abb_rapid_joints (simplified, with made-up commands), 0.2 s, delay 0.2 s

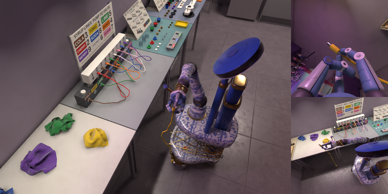R joints 6 22 106 79 136 -3 22, 145 569 1349, -7 97 23, -1 23 -97, 17, tips 0 28 100, 10 4 147, -9 4 147. Torso joints 292. Base. Camera 9 1226 2169, 27 -62 -74, -92 -39 -1
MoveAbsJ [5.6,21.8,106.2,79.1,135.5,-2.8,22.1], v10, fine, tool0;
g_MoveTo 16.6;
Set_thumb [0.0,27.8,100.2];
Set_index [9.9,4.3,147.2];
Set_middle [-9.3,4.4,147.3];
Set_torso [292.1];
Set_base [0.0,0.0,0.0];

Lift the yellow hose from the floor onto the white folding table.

MoveAbsJ [6.7,21.5,106.4,80.2,134.1,-1.7,24.1], v150, fine, tool0;
g_MoveTo 1.7;
Set_index [-0.6,2.2,142.6];
Set_middle [1.8,2.6,142.3];
Set_torso [336.4];
Set_base [-0.3,0.0,0.0];
